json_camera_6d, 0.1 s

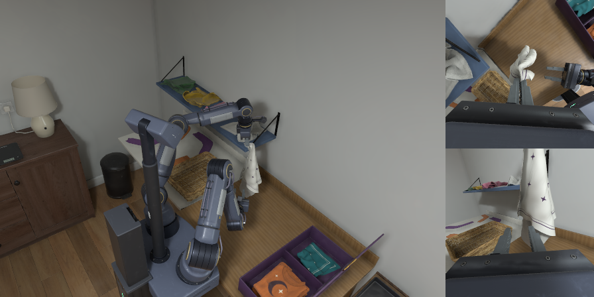R 85 225 1707, 12 -56 82, 99 11 -7, 34. L 124 -27 1646, 12 72 69, -12 70 -71, 2. Base. Camera 1445, 4 -80 -60
{"right": {"position": [0.085, 0.225, 1.707], "rotation": [0.051, -0.823, -0.565, 0.991, 0.112, -0.074], "gripper": 0.034}, "left": {"position": [0.124, -0.027, 1.646], "rotation": [0.985, 0.003, -0.171, -0.125, 0.697, -0.706], "gripper": 0.002}, "base": [0.000, 0.000, 0.000]}

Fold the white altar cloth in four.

{"right": {"position": [0.087, 0.214, 1.720], "rotation": [0.051, -0.823, -0.566, 0.991, 0.112, -0.073], "gripper": 0.034}, "left": {"position": [0.124, -0.027, 1.646], "rotation": [0.985, 0.003, -0.170, -0.124, 0.698, -0.706], "gripper": 0.002}, "base": [0.000, 0.000, 0.000]}
